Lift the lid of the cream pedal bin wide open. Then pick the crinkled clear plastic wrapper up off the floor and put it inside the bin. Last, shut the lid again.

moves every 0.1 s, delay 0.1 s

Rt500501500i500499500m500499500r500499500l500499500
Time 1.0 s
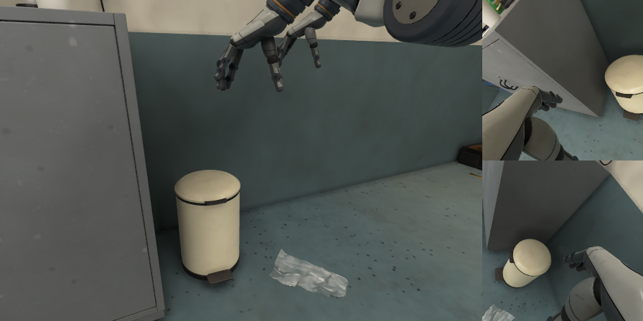C521 R541504459499600501407499537096t515488623i521606624m504606625r487607622l472604602e632457441 L506514394501600500593499463096t515512623i521394624m504394625r487393622l472396602e547486322

R487498497504503501500t500512501i500488501m500488500r500488500l500491505 L493503494501500499500e492499491
R466495493509507504500t500512501i500486501l500492504 L483508486502501498500e486497480
R454492490512510507500t500514501i500487500m500488500r500489500 L476511480503502497500e486495475
R453490488512511509500t500513500i500488500m500488500r500488500l501489503 L476512478503502497500e488494475
R457489487512509512500t500513500i500488500m500488500r500488500l500487502 L476511478503502497500
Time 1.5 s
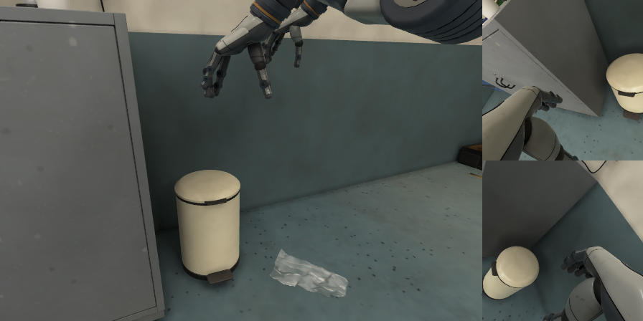C521 R526501456493599514412487546073t515503625i521589625m504592625r487593622l473593608e621469440 L499517387504600503592497461096t515512623i521394624m504394625r487393622l472396602e543485315

R462489487511508514500t500511500i500490500m500488500r500489500l500489501 L475512478503502497500
R467489487510506515500t500504500i500495500m500495500r500495500 L474512478503502498500
R471490488510505516500t500503500i500497500m500495500r500495500 L475512478502502498500
R475491488509504516500t500499500i500499500m500499500 L476512479502502497500
R478491488509502516500t500506499i500496499m500497499e495505477 L475511479503501497500
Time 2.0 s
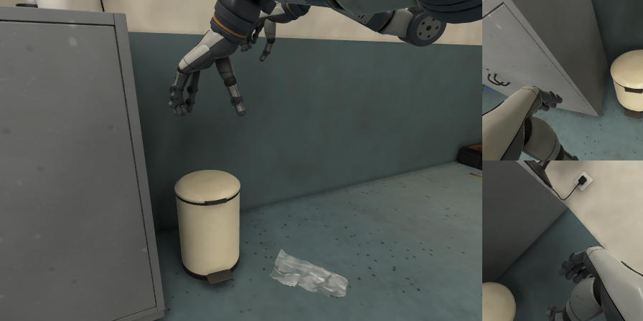C521 R505494449468588536428453551048t515515625i521577625m504578625r488578622l473580610e604483421 L484525375511599508590494457096t515512623i521394624m504394625r487393622l472396602e535480301

R480492488509501517500t500500499i500499500m500499500e497502490 L481508484502501498500
R481492487509501517500t500507500i500497500m500497500e496501501 L492504492
R483491488509501517500t500499500i500502500m500500501e494501501
R484492488510501517500e492502499
R484492487510500516500t500497500i500502500m500501500e489503505
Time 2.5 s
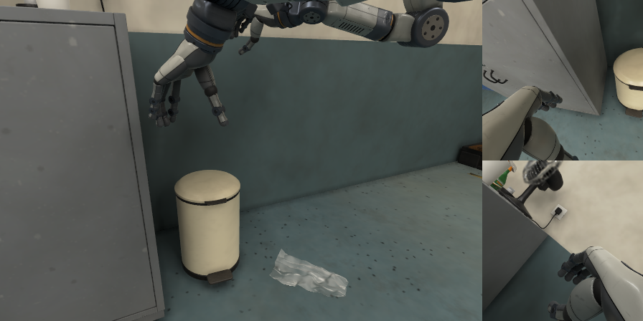C521 R495490444447569549446428543042t515519624i521576625m504577626r488578622l473580610e602484419 L479527371513599509589493456096t515512623i521394624m504394625r487393622l472396602e533478298

R484492487510500516500e486503507
R488493491507500513500
hold
hold
hold
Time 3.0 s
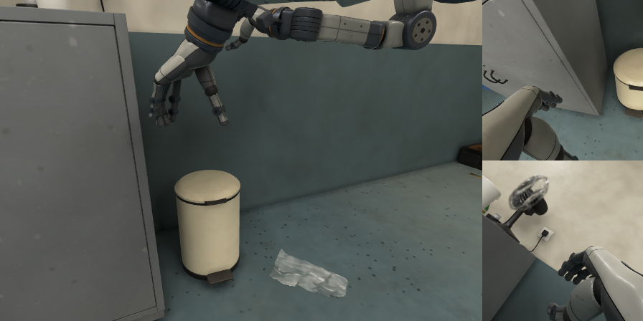C521 R489486439435551556462414534045t515517624i521577625m504577625r488578622l473580610e597485420 L479527371512599509589493456096t515512623i521394624m504394625r487393622l472396602e533478298

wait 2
R500502500 L500502500
R500505500e500505500 L499505500e500505499
R500508500e500510500 L500508500e500509499
R500511500e500513500 L500511500e500512499
R500514500e500515500 L500514500e500514499
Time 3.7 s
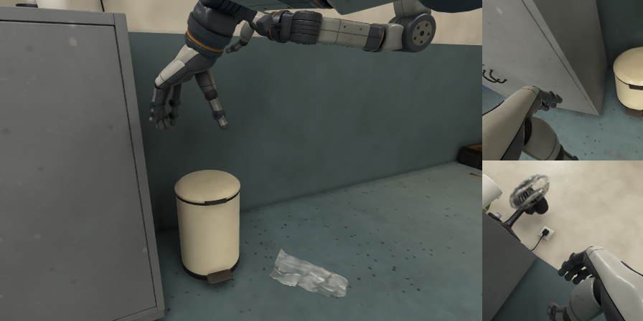C521 R489489439435551556461414534045t515517624i521577625m504577625r488578622l473580610e597488421 L479529371512599509589493456096t515512623i521394624m504394625r487393622l472396602e533482298

R500518500e500518500 L500518500e500518499
R500520500e500520500 L500520500e500520500
R500523500e500520500 L500523500e501521500
R500526500e500520500 L500526500e502521501
R500524500e500520500 L500524500e501521500
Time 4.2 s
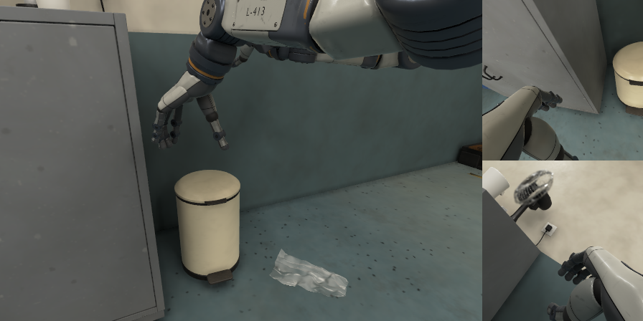C521 R489499439435551556462414534045t515517624i521577625m504577625r488578622l473580610e597497421 L479539371512599509589493456096t515512623i521394624m504394625r487393622l472396602e533490298

R500520500e500520500 L500520500e500520499
R500519500e500520500 L500519500e500520499
R500520500e500520500 L500520500e500520500
R500520500e500520500 L500520500e501520500
R500520500e500520500 L500521500e501520500
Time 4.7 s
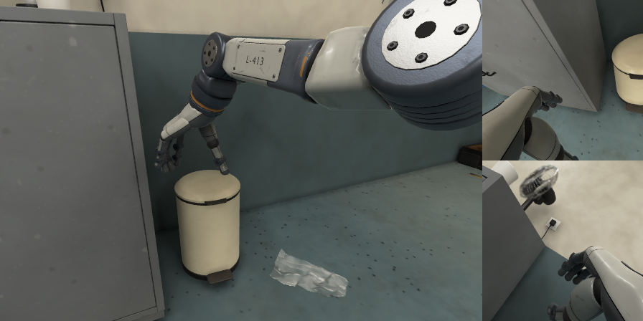C521 R489511439435551556461414534045t515517624i521577625m504577625r488578622l473580610e597508421 L479551371512599509589493456096t515512623i521394624m504394625r487393622l472396602e533501299

R500520500e500520500 L500520500e500520499
R500521500e500520500 L500520500e500520499
R500520500e500520500 L500519500e500520500
R500519500e500520500 L500519500e500520500
R500518500e500520500 L500519500e500520500
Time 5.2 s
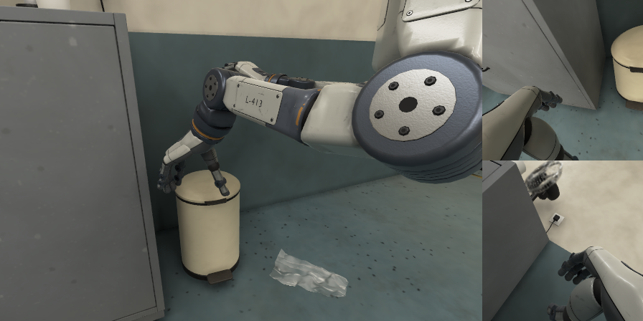C521 R489522439435551556461414534045t515517624i521577625m504577625r488578622l473580610e597519421 L479562371513599509589493456096t515512623i521394624m504394625r487393622l472396602e533512299

R500521500e500520500 L500521500e500520500
R500520500e500520500 L500519500e500520499
R500520500e500520500 L500520500e500520500
R500520500e500520500 L500521500e501520500
R500521500e500520500 L500521500e501520500
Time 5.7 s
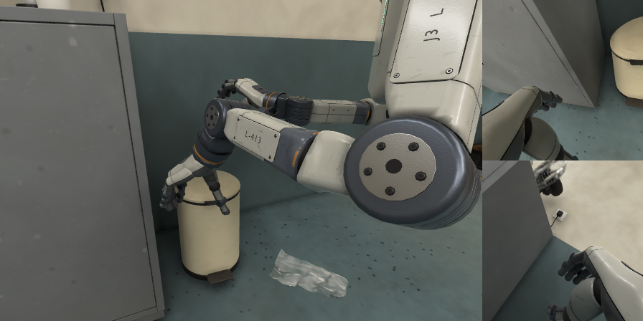C521 R489532439435551556461414534045t515517624i521577625m504577625r488578622l473580610e597530421 L479573371512599509589493456096t515512623i521394624m504394625r487393622l472396602e533523299

R500520500e500520500 L500520500e500520500
R500519500e500520500 L500519500e500520499
R500519500e500521500 L500519500e500520499
R500519500e500521500 L500519500e500521499
R500521500e500521500 L500521500e500521500
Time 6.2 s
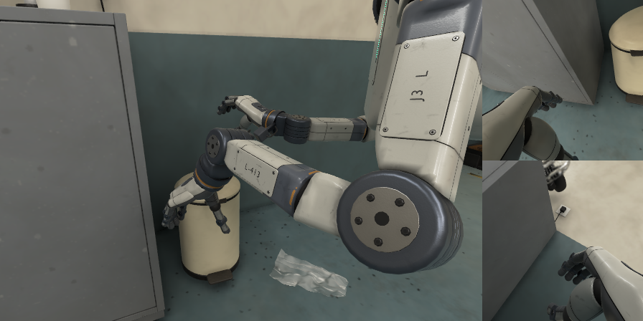C521 R489544439435551556461414534045t515517624i521577625m504577625r488578622l473580610e597543421 L479585371512599509589493456096t515512623i521394624m504394625r487393622l472396602e533536299

R500521500e500521500 L500521500e500521500
R500522500e500521500 L500522500e500521500
R500522500e500521500 L500521500e500521500
R500520500e500521500 L500520500e500521500
R500519500e500521500 L500520500e500521500
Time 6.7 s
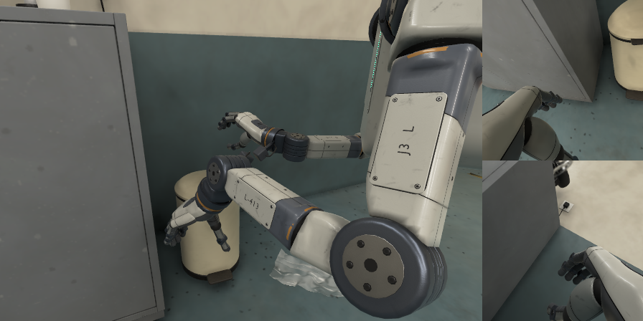C521 R489556439435551556461414534045t515517624i521577625m504577625r488578622l473580610e597554421 L479597371513599509589493456096t515512623i521394624m504394625r487393622l472396602e533548299

R500522500e500521500 L500522500e501521500
R500523500e500521500 L500522500e500521500
R500520500e500521500 L500520500e500520500
R500519500e500520500 L500520500e500520500
R500520500e500520500 L500520500e500520500
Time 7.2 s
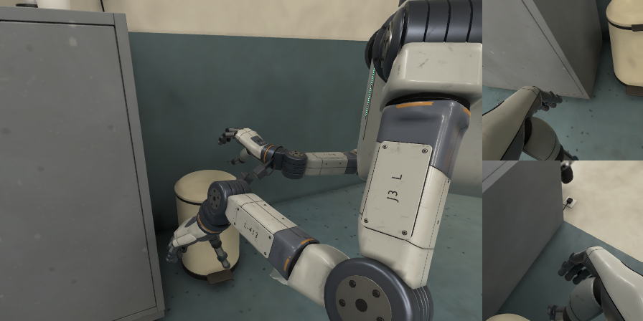C521 R489566439435551556461414534045t515517624i521577625m504577625r488578622l473580610e597563421 L479607371513599509589493456096t515512623i521394624m504394625r487393622l472396602e533557299

R500520500e500520500 L500520500e500520500
R500520500e500521500 L500520500e500520500
R500520500e500520500 L500520500e500520500
R500521500e500520500 L500520500e500520500
R500519500e500520500 L500519500e500520499
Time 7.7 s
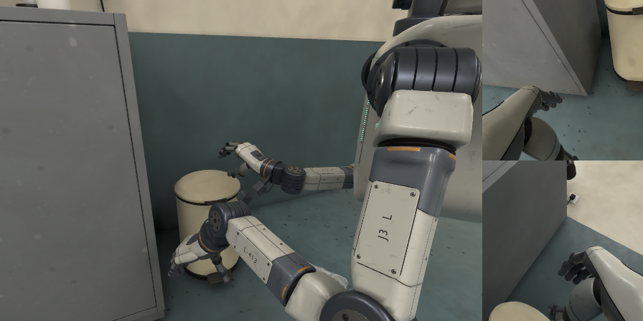C521 R489578439435551556461414534045t515517624i521577625m504577625r488578622l473580610e597577421 L479619371512599509589493456096t515512623i521394624m504394625r487393622l472396602e533570299

R500516500e500520499 L500516500e499520499
R500513500e500519499 L500513500e499518499
R500510500e500514500 L499510500e499513499
R500506500e500507500 L499506500e500507500
L500503500e501502500
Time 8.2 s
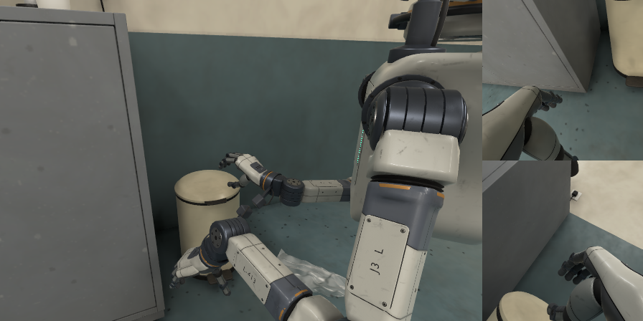C521 R489585439435551556461414534045t515517624i521577625m504577625r488578622l473580610e597584420 L479626371513599509589493456096t515512623i521394624m504394625r487393622l472396602e533577298

Le501500500
hold
hold
hold
R500504500e500504500 L500504500e500504500
R500511500e500511500 L500511500e500511500
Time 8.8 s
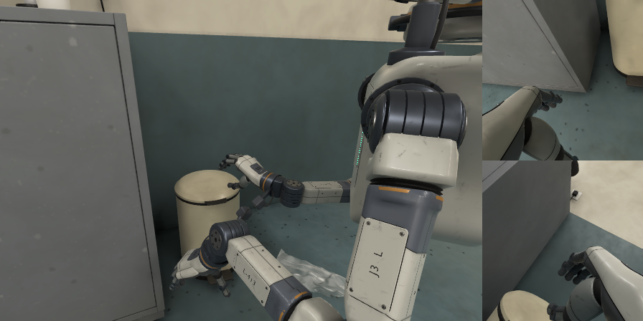C521 R489586439435551556461414534045t515517624i521577625m504577625r488578622l473580610e597585420 L479627371512599509589493456096t515512623i521394624m504394625r487393622l472396602e533578298

R500519500e500518500 L500519500e500518500
R500525500e500521500 L500524500e501521500
R500525500e500521501 L500525500e501522500
R500524500e500521501 L500524500e501521500
R500521500e500521500 L500521500e501521500
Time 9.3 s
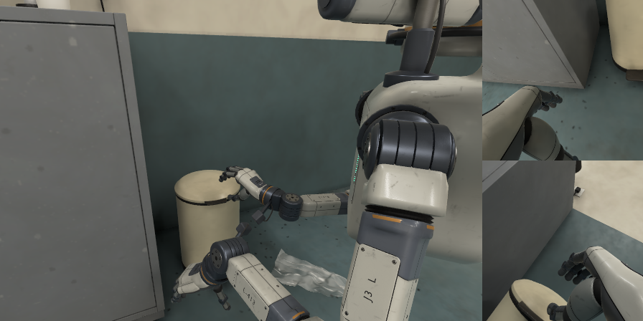C521 R489597439435551556461414534045t515517624i521577625m504577625r488578622l473580610e597594421 L479638371513599509589493456096t515512623i521394624m504394625r487393622l472396602e533587299

R500520500e500521500 L500520500e501521500
R500518500e500521499 L500518500e500521499
R500512500e500518499 L500512500e499517498
hold
hold
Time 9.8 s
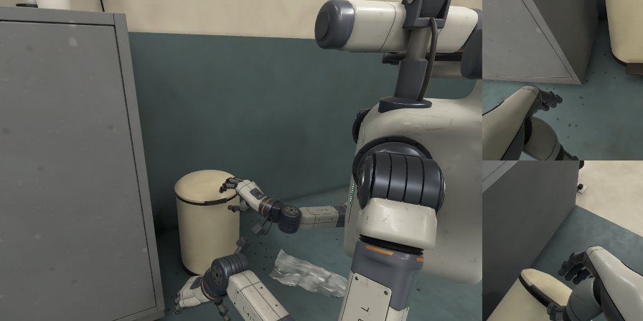C521 R489606439435551556461414534045t515517624i521577625m504577625r488578622l473580610e597605420 L479647371513599509589493456096t515512623i521394624m504394625r487393622l472396602e533598298

hold
hold
hold
R486509511
R474518522
R474517522
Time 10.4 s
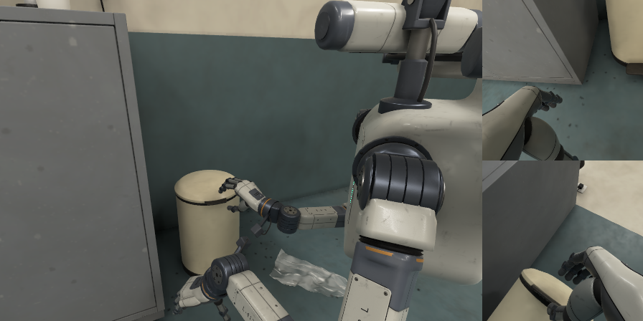C521 R487608441435551556461414534045t515517624i521577625m504577625r488578622l473580610e595605421 L479647371512599509589493456096t515512623i521394624m504394625r487393622l472396602e533598298

R480511518
R486505512
R491500508
R495493504
R498486501
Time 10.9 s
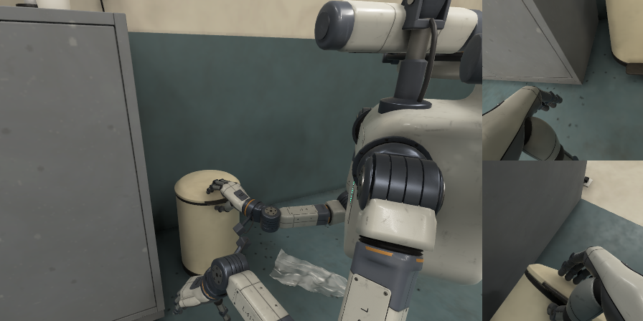C521 R477612450435551556461414534045t515517624i521577625m504577625r488578622l473580610e586606425 L479647371512599509589493456096t515512623i521394624m504394625r487393622l472396602e533598298

R499478502498500499500
R499470504497500499500
R497460510496500499500t500502500
R494452516495500498500e485498512
R493449521495500498500e477495521
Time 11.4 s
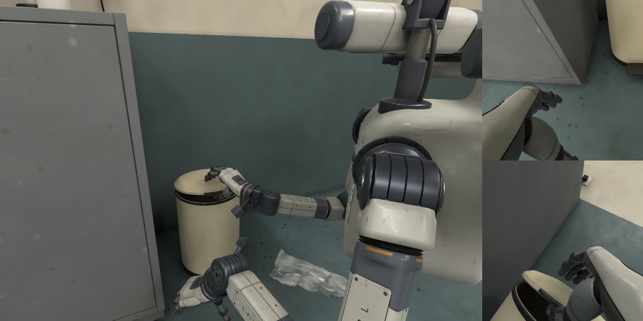C521 R476599452436555554460416537047t516515624i521577625m504577625r488578622l473580610e584606425 L479647371513599509589493456096t515512623i521394624m504394625r487393622l472396602e533598298

R492451524495499498500t499503500e473491525
R491453527495499498500t499504500e470487527
R490454528495499498500e468483528
R488457532494500498500t499504500e467479529
R487459535494500498500
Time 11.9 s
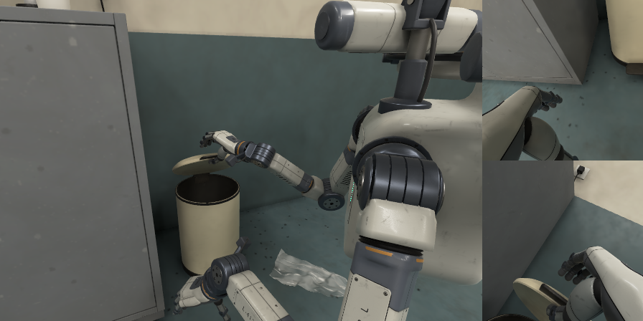C521 R471570467438563547456423546046t515516624i521577625m504577625r488578622l473580610e566597441 L479647371512599509589493456096t515512623i521394624m504394625r487393622l472396602e533598298

R486464538494499498500t499504500
R486468541494499499500
R485472545495500499500
R484476547495500499500
R483482549494500499500t500502500
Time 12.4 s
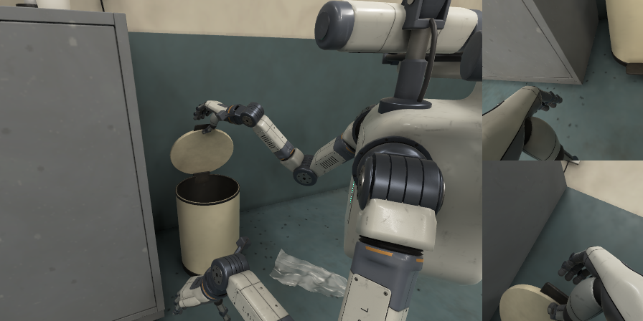C521 R464554486440569540454429553044t514518625i521577625m504577625r488578622l473580610e554585452 L479647371512599509589493456096t515512623i521394624m504394625r487393622l472396602e533598298

R483486549495500498500t500501500
R485492541496500499500
R488496532497500499500
R491500523498500499500t500499500
R494501516499500500500
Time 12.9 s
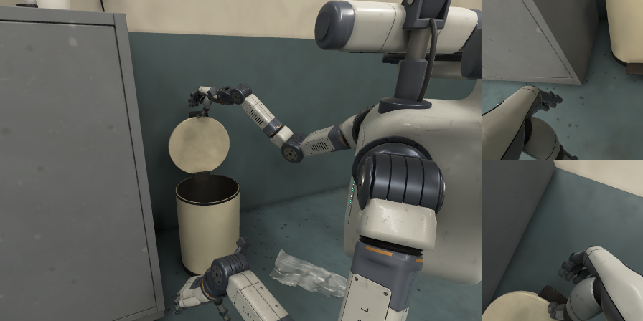C521 R456546509442575532451436559043t515519625i521577625m504577625r488578622l473580610e546569460 L479647371512599509589493456096t515512623i521394624m504394625r487393622l472396602e533598298

R497502508t500498500
hold
R500501501500501500500
R500501500
hold
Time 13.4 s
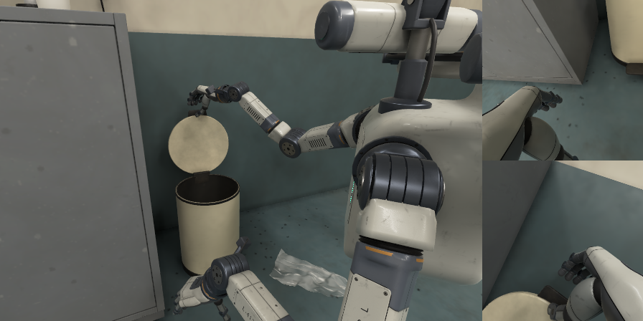C521 R455547514442575532451437560045t514517625i521577625m504577625r488578622l473580610e545566461 L479647371513599509589493456096t515512623i521394624m504394625r487393622l472396602e533598298

hold
hold
hold
R502498493t501498500i500502500m500502500r500502500l500502500
R506496484500499500500t501487500i500512500m500512500r500512500l500510499
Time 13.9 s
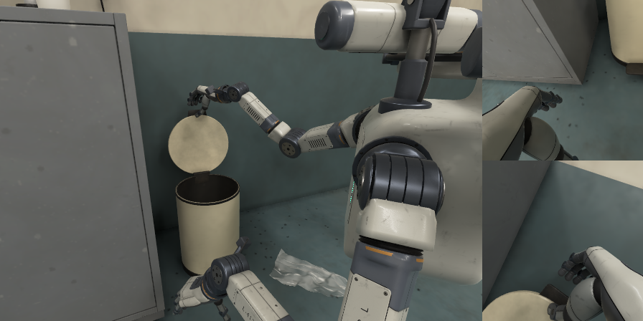C521 R455547514442575532451437561045t514517625i521577625m504577625r488578622l473580610e545566461 L479647371513599509589493456096t515512623i521394624m504394625r487393622l472396602e533598298

R517496473499495498500t500488500
R528499466498490495500
R534507466498488494500
R537517470498488494500e535518509
R538525476497488494500
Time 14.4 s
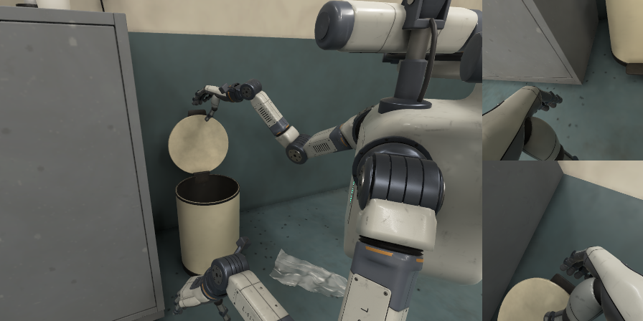C521 R466546499442578524442440555069t515505625i521589625m504589625r487589622l473589609e553573462 L479647371513599509589493456096t515512623i521394624m504394625r487393622l472396602e533598298

R539530481497488494500
R538534484497489494500
R536535486497490495500
R536538487497490495500
R535539489497491494500
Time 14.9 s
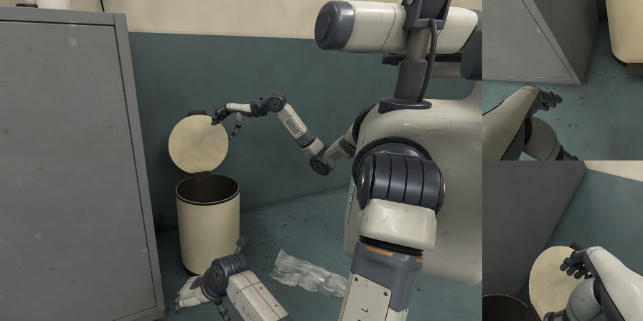C521 R488565487447585508425449543069t515504625i521589625m504589625r488590622l473590609e581586462 L479647371513599509589493456096t515512623i521394624m504394625r487393622l472396602e533598298

R534539490498492494500
R534539490498492495500
R533540489498492495500e534513478
R532540490498493494500e531511476
R532541490498494494500
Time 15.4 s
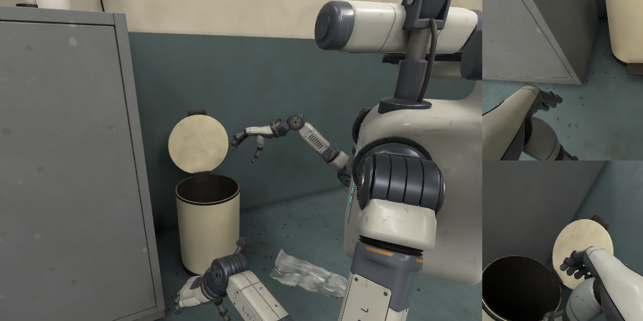C521 R506587480455589498415458533069t515504625i521589625m504589625r488590622l473590609e600593450 L479647371513599509589493456096t515512623i521394624m504394625r487393622l472396602e533598298

R532541490498494494500
R531541489498494494500
R530540489499495495500
R531541489499496494500
R531542489499496494500
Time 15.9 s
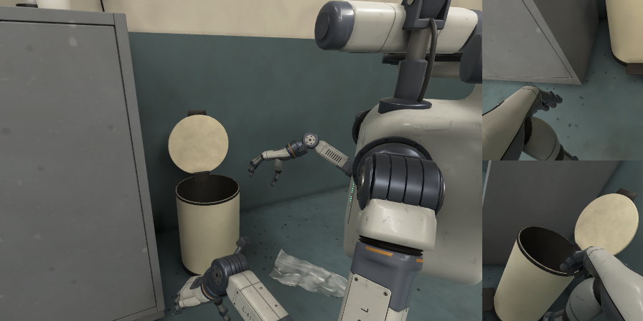C521 R522607475464593492409467525069t515504625i521589625m504589625r488590622l473590609e613594439 L479647371513599509589493456096t515512623i521394624m504394625r487393622l472396602e533598298

R530542488500495494500
R529542488500496494500
R529542487500497494500
R529543487501497495500
R528543486501497495500e508499479
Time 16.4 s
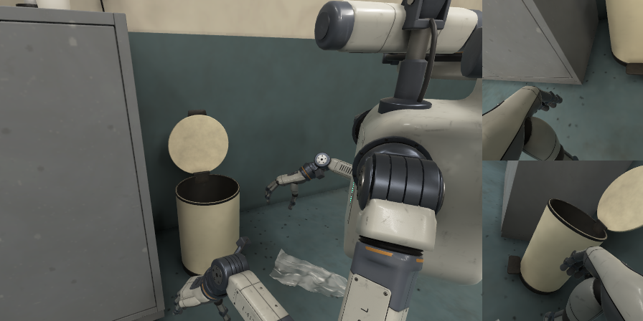C521 R539630468475596489405477519069t515504625i521589625m504589625r488590622l473590609e623592427 L479647371513599509589493456096t515512623i521394624m504394625r487393622l472396602e533598298

R527542486501497494500e505499481
R527542486501497494500
R526543486502498494500
R525544486502498494500
R524545486502498494500
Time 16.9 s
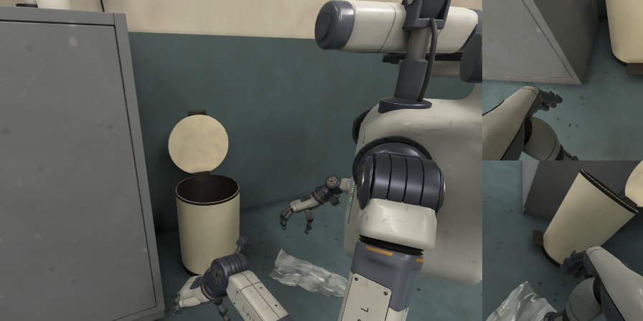C521 R555656460486599491402488513069t515504625i521589625m504589625r488590622l473590609e626592415 L479647371512599509589493456096t515512623i521394624m504394625r487393622l472396602e533598298

R523545486503498494500e501500497
R521546487504498494500e499502499
R517547490504498494500
R511546491503498495500e486510503
R506528495502499496500e491506504
